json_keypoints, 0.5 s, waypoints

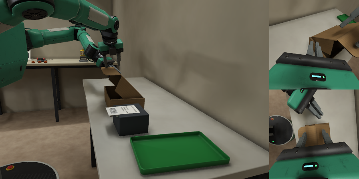R 615 16 1025, 7 44 -90, 97 20 17, 55. L 643 106 962, 73 -44 -52, -51 -86 1, 8. Base. Camera 634 -912 1156, 10 96 -27, 99 -10 3
{"right": {"points": [606.6, -36.7, 1133.1, 578.8, 8.1, 1019.0, 651.2, 22.9, 1031.8]}, "left": {"points": [555.4, 158.2, 1024.9, 636.0, 93.7, 962.2, 650.3, 117.7, 962.1]}, "base": [0.0, 0.0, 0.000]}

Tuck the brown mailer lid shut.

{"right": {"points": [607.1, -36.2, 1131.6, 579.9, 8.8, 1017.4, 652.0, 23.5, 1030.5]}, "left": {"points": [665.9, 192.9, 994.0, 719.0, 104.7, 931.6, 735.0, 116.7, 931.4]}, "base": [0.0, -0.1, 0.000]}
